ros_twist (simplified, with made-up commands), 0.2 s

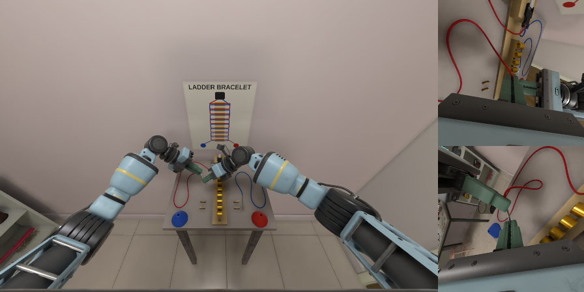R 528 57 103, 1 71 -71, 70 -51 -50, 3. L 558 89 121, 0 -71 -70, 0 -70 71, 3. Base. Head 0 40. Camera 137 0 621, 77 0 -64, 0 -100 0

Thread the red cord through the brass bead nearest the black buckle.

right_twist: {linear: {x: 0.000, y: -0.002, z: -0.003}, angular: {x: 0.00, y: 0.00, z: 0.00}}
right_gripper: {position: 0.026}
left_twist: {linear: {x: 0.000, y: 0.000, z: 0.000}, angular: {x: 0.00, y: 0.00, z: 0.00}}
left_gripper: {position: 0.000}
cmd_vel: {linear: {x: 0.000, y: 0.000}, angular: {z: 0.00}}
head: {pan: 0.00, tilt: 0.00}
